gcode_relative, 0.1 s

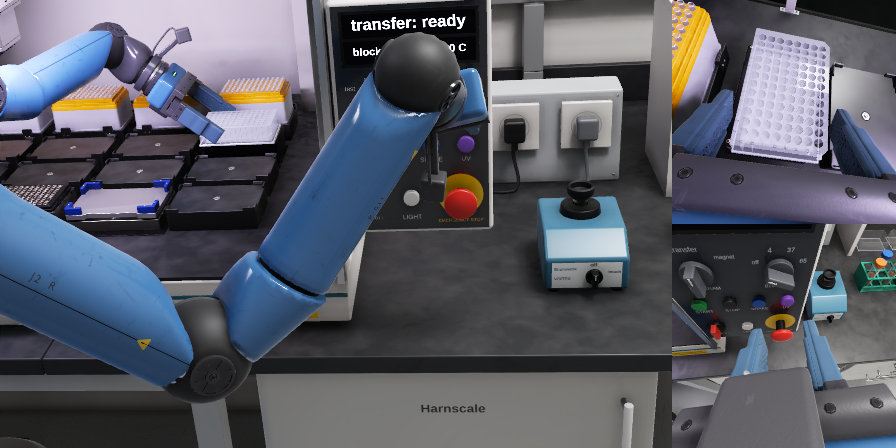R 684 -260 252, 67 51 -54, 69 -69 21, 38. L 774 384 72, 55 -54 -64, -70 -71 0, 94. Camera -41 -1005 655, 54 72 -44, 77 -63 -8

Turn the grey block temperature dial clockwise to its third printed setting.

T1 G91 G1 X2.6 Y1.8 Z-0.1 A-1.7 B-1.9 C0.0 S25.0
T2 G91 G1 X-4.4 Y2.6 Z11.0
